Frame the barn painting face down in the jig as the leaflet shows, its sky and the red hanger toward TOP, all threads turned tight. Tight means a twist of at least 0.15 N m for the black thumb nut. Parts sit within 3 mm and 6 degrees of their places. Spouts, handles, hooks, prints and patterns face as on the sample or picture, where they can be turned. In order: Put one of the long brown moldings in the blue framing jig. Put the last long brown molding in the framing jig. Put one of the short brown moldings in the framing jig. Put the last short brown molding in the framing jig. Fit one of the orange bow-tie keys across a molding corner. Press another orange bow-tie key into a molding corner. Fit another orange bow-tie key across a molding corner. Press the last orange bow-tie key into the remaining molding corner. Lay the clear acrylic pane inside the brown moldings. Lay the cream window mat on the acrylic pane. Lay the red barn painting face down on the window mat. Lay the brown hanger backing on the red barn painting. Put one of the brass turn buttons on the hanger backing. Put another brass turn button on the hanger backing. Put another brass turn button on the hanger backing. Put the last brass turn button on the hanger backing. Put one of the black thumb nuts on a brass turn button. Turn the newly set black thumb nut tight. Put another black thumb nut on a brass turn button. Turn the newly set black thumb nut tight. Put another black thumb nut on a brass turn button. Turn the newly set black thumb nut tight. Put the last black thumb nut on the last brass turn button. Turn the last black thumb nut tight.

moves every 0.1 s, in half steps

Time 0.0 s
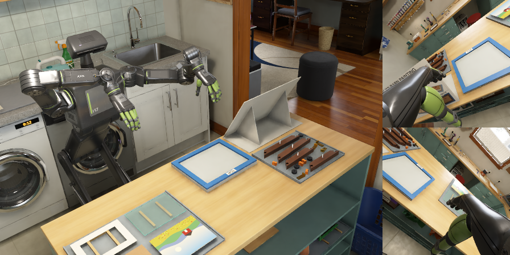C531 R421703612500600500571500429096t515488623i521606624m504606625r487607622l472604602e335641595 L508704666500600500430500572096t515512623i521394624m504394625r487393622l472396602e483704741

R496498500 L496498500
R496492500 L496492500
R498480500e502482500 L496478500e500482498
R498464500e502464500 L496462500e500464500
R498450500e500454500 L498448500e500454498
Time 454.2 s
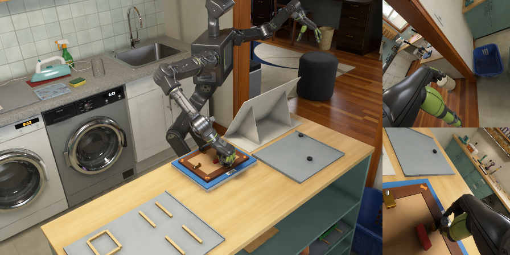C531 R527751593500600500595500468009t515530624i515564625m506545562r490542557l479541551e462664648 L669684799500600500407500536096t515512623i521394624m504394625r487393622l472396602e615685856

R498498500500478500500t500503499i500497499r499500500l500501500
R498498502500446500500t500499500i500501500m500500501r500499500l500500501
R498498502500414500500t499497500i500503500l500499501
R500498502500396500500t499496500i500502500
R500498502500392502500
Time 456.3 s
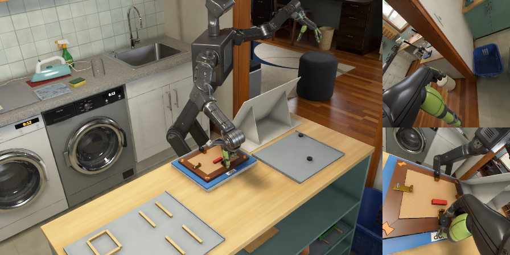C531 R527751593500600500490500599011t515528624i515565626m506544574r490540566l478539560e502681631 L669684799500600500407500536096t515512623i521394624m504394625r487393622l472396602e615684857

R498498502500532500500t501508498i502489497m500500498r500501498l501501498
R498498502498554500500t501515496i502484495m500500497r500500497l501500497
R498498500498570500500t502515496m500500497l501500497
R498498500500574498500t503512497i502487496m500500497r500500497l501500497
R498498502500574498500t503513496i502485495m500500497r500500497
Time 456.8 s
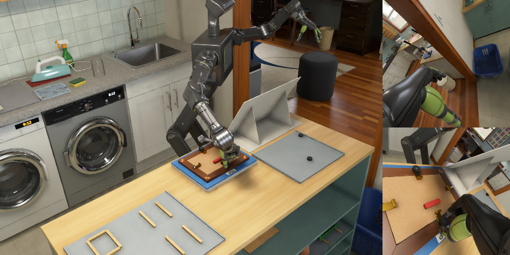C531 R527751593499600500532500595009t514530624i515563626m507544571r490540563l479539557e493680632 L669684799500600500407500536096t515512623i521394624m504394625r487393622l472396602e615684857

R498498500498576498500t504515495i503484494m500500497r500500497l500500498
R498498500498576500500t504516495i503483494m500500497r500500497l500500498
R498498502500574500500m500500497l500500498
R496498502500564498500m500500497r500501497l500501498e437488526
R496498502500544498500
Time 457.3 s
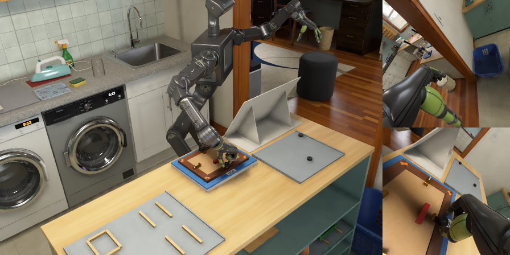C531 R527751593499600500587500549008t513530624i516563625m507544566r490540559l479540553e476675638 L669684799500600500407500536096t515512623i521394624m504394625r487393622l472396602e615684856

R498498502498530498500t505516495m500500497l500501498
R498498502498524500500
R498498502500524500500t506516495m500501498r500501499l500501499
R498498500500526500500
R498498502500526500500
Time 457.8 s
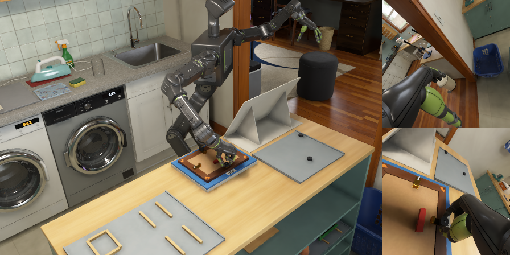C531 R527751593500600500596500528008t513530624i516562625m507545563r490541557l478541551e470673642 L669684799500600500407500536096t515512623i521394624m504394625r487393622l472396602e615684856

R498498502498524500500t507516495r500502499
R498498502498524500500
R498498502500524500500
R496498502500524500500
R498498502500526500500
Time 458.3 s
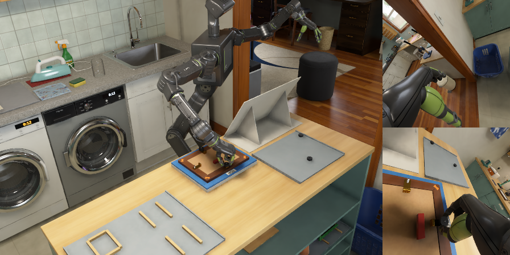C531 R527751593500600500600500504008t513530624i517563625m507545562r490543556l478541551e466671645 L669684799500600500407500536096t515512623i521394624m504394625r487393622l472396602e615684856

R498498502500498500500
Rt508516495
hold
hold
hold
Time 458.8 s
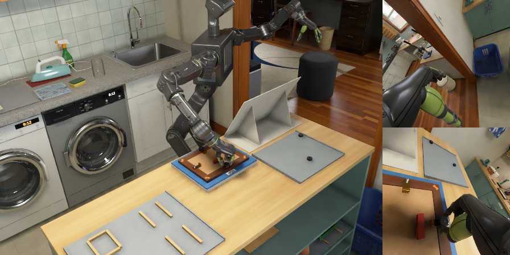C531 R527751593500600500600500505009t515530624i517562625m507545562r490543556l478541551e466671645 L669684798500600500407500536096t515512623i521394624m504394625r487393622l472396602e615684856

R498498502500518500500
R498498502500536500500
R498496502498542500500t507516495i501484495
R498496502498540500500
R498498502500526500500
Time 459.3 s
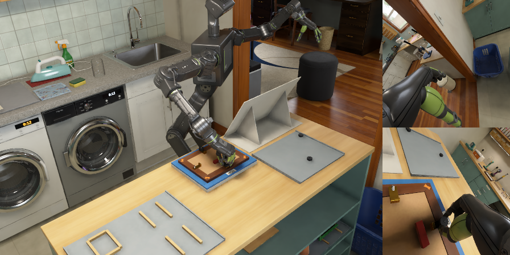C531 R527751593500600500597500475009t515530624i515563625m507545562r490543556l478541551e463667647 L669684799500600500407500536096t515512623i521394624m504394625r487393622l472396602e615684856

hold
hold
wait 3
R496498500t508516495i502485495
hold
hold
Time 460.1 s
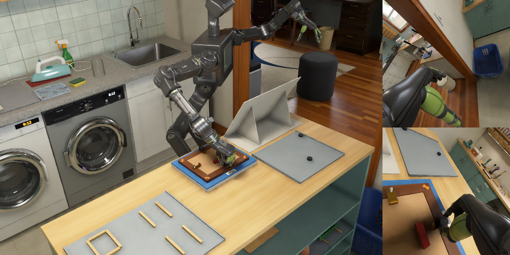C531 R527751593500600501597500474009t515530624i515563625m507545562r490543556l478541551e462666648 L669684799500600500407500536096t515512623i521394624m504394625r487393622l472396602e615684856

hold
R496498502498510500500t508518494i503482494
R498498502498518500500t508519494
R498498502500522500500
R498498502500520500500t507519494
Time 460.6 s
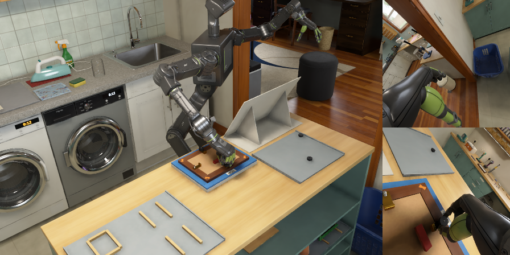C531 R527751593500600500593500463009t516530624i516563626m507545562r490543556l478541551e462664648 L669684799500600500407500536096t515512623i521394624m504394625r487393622l472396602e615684856

R498498502500514500500
hold
hold
R496498502500508500500t508521492i503480492
R496498502500516500500t508522492i503478492
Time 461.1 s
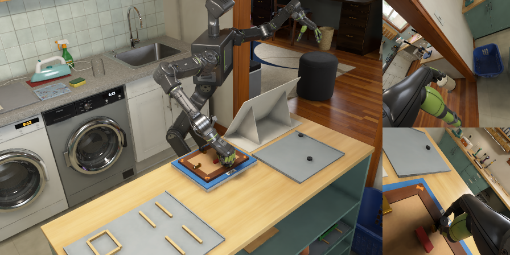C531 R527751593500600500590500456008t516530624i516563625m507545562r490543556l478541551e463662648 L669684798500600500407500536096t515512623i521394624m504394625r487393622l472396602e615684856

R496498502500520500500t508523492
R498496500500520500500
hold
hold
hold
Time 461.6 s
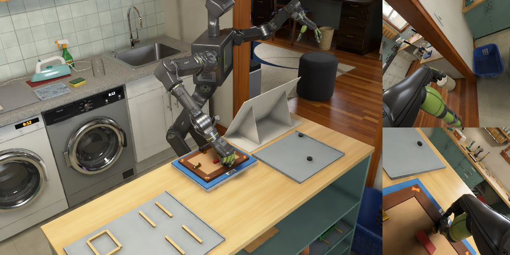C531 R527751593500600501585500448008t516530624i515562626m507545562r490543556l478541551e464658648 L669684799500600500407500536096t515512623i521394624m504394625r487393622l472396602e615684856

R496498502498494500500t504512497i501489497
R498498502500486500500t499500500i500499500
R498498502500478500500t500498500i500502500
R498498502500472500500t500496500i500504500
R498490502500470500500t501496500
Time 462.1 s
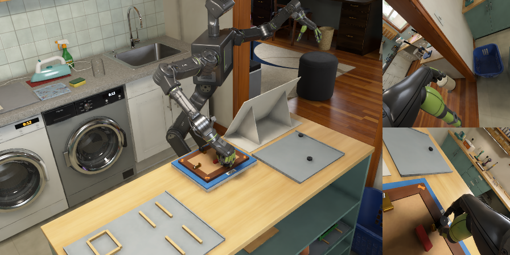C531 R527751593500600500593500464014t515527624i515566626m507545562r490543556l478541551e462664649 L669684799500600500407500536096t515512623i521394624m504394625r487393622l472396602e615684856

R498478502500470500500t501498500
R500468504500460500500t500499500i500502500m500499503r500499502l500500501
R500460504500450500500m500498507r500497503l500499504
R502460502500446500500m500499509r500499505l500499503
R500462502500448500500i500500499m500500503r500499503l501498505
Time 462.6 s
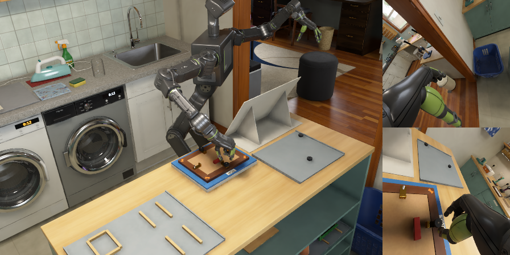C531 R527743593500600499600500505015t515525624i515569626m507543570r490541560l478540554e463669647 L669684799500600500407500536096t515512623i521394624m504394625r487393622l472396602e615684856

R500472502500460500500m500500502r500500502l501500503
R500480502500472500500m499500502r500500502l500500503
R500488504500486500500m499499503r500500502l500500502
Rm500500502r500500502
Rm500500502r500500502
R498498502m500501502r500500502l501500501
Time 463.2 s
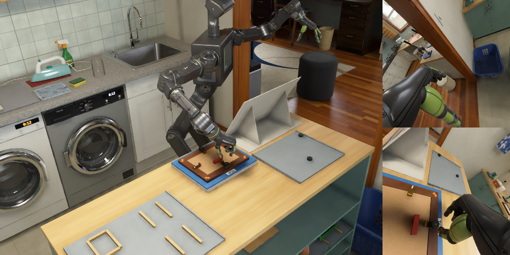C531 R527739593500600499597500523015t515525624i515569625m506543573r490541564l478539559e466671645 L669684799500600500407500536096t515512623i521394624m504394625r487393622l472396602e615684856

Rr500500502 B500500501
B500500507
Rr500499501 B500500518
B500500531
B500500544
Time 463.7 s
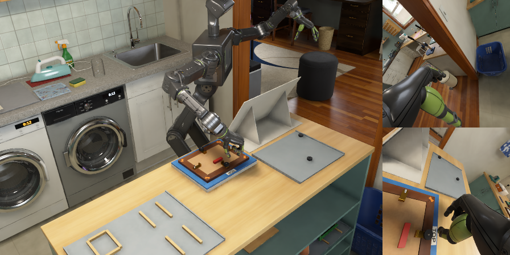C531 R538739594500600499596500529016t515525624i515569625m506543574r490540566l479539559e472671642 L667684808500600500404500529096t515512623i521394624m504394625r487393622l472396602e611684861

B500500555
B500500563
B500500570
B500500575
B500500577
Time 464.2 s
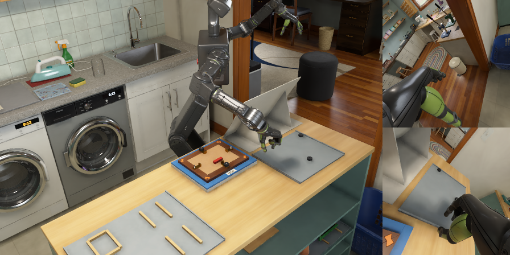C531 R576739602500600499587500549016t515525624i515569625m506543574r490540566l479539559e502671634 L653684840500600500400500507096t515512623i521394624m504394625r487393622l472396602e585684879

B500500576
B500500573
B500500569
B500500562
B500500553
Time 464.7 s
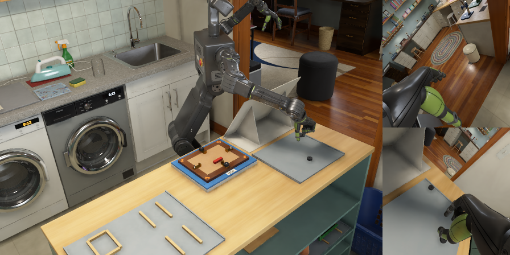C531 R619739624500600499570500572016t515525624i515569625m506543574r490540566l479539559e537671634 L627684874500600500402500479096t515512623i521394624m504394625r487393622l472396602e552684892

B500500542
B500500530
B500500516
hold
hold
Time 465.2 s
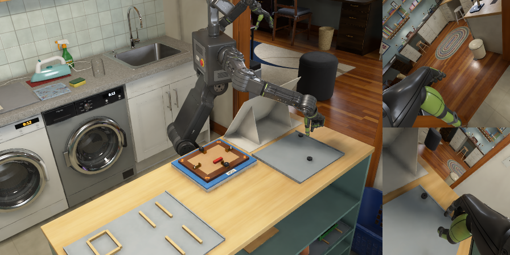C531 R630739632500600499564500577016t515525624i515569625m506543574r490540566l479539559e550671636 L618684882500600500404500472096t515512623i521394624m504394625r487393622l472396602e540684895

R496496514500490500500t500497500i500502500 B500500500
R497492530500480500500
R499490550500468500500
R498490564500456500500
R498494574500450500500
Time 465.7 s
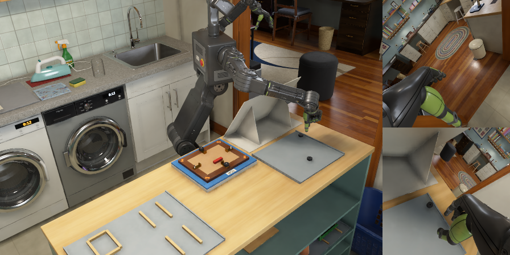C531 R629738643500600499541500591020t515522624i515571625m506544574r490540566l479539559e552671636 L618684882500600500404500472096t515512623i521394624m504394625r487393622l472396602e540684895

R496498576500450500500
R496504576502448500500
R496514570502450502500
R497542554500464502500
R499566534500478500500
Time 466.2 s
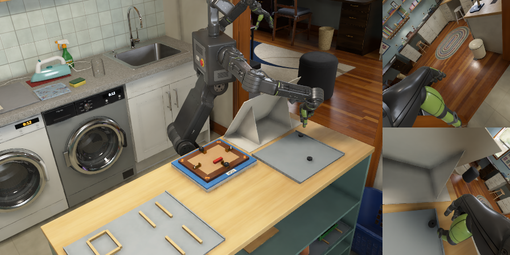C531 R629745660500600500501500600020t515522624i515571625m506544574r490540566l479539559e561674637 L618684882500600500404500472096t515512623i521394624m504394625r487393622l472396602e540684895

R498564514
R498544502
R496522498500500500500
hold
hold
R498496502
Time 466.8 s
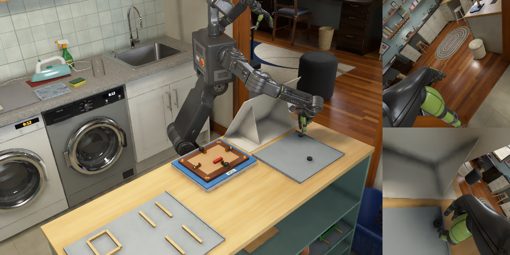C531 R629753661500600500498500600020t515522624i515571625m506544574r490540566l479539559e566675638 L618684882500600500404500472096t515512623i521394624m504394625r487393622l472396602e540684895

R498500502
R496512500
R494528500498500498500
R494530500
R496524500
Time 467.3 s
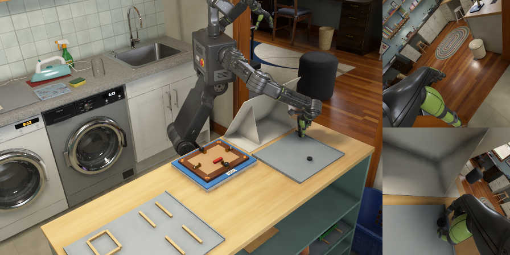C531 R628758661500600499498501600020t515522624i515571625m506544574r490540566l479539559e567676638 L618684882500600500404500472096t515512623i521394624m504394625r487393622l472396602e540684895

R498514500
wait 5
R498496502
hold
R498496502
hold
hold
Rt500505500i500497500
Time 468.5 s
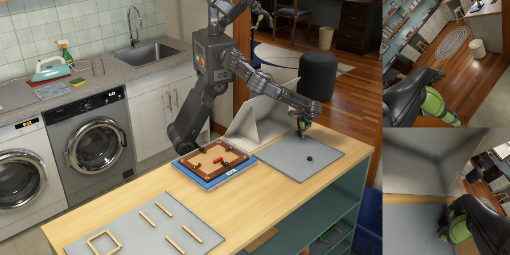C531 R628760661500600499498501600020t515522624i515571625m506544574r490540566l479539559e567676638 L618684882500600500404500472096t515512623i521394624m504394625r487393622l472396602e540684895

hold
R496498500t500505500i500497500
Rt500504500i500497500
Rt500503500i500497500
Rt500503500i500496500
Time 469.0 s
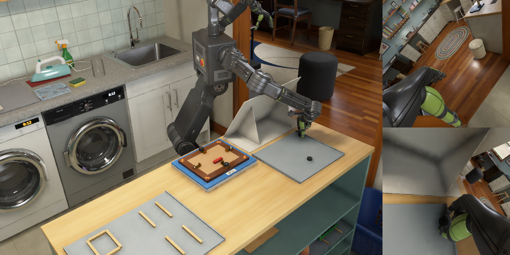C531 R628760661500600499498501600011t515529624i516567625m506544574r490540566l479539559e567676638 L618684882500600500404500472096t515512623i521394624m504394625r487393622l472396602e540684895

Rt500503500
Rt500502499i500498499
Rt500506498i501494498m500500498r500501498l500500498
Rt500510497i501490497m500500497r500500497
Rm500500497l501500497
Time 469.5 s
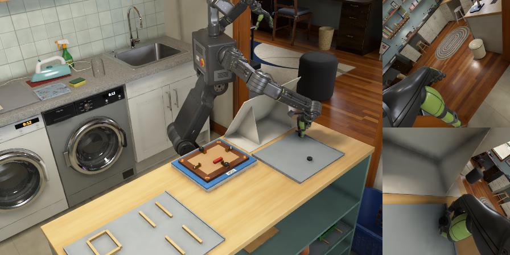C531 R628760661500600499498501600009t516530624i516565625m506544573r490540564l479540558e567676638 L618684882500600500404500472096t515512623i521394624m504394625r487393622l472396602e540684895

Rm500500497r500500497
R498486502m500500497r500500497l501500498
R498466502t501510498m500500497l500500498
R498440500m500500497r499500497l500500498
R498416500
